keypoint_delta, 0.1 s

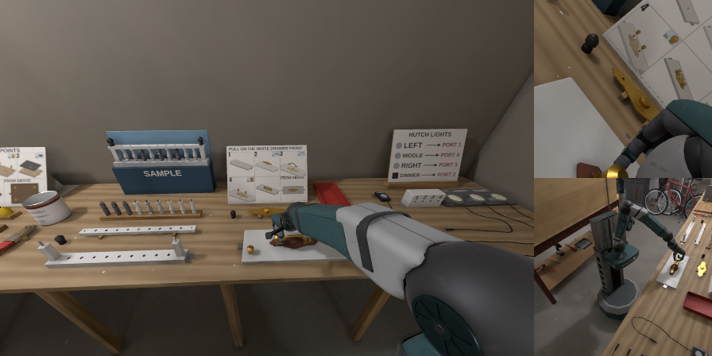R 42 547 469, 0 100 0, -27 0 96, 12, tips 15 28 125, 15 66 125, 6 44 70. Base. Head 12 31. Camera 1451, 0 52 86, 100 0 0

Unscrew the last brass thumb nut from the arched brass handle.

R500500500497500512503500488t498514497i501487497m500500500 B500500500 E500501
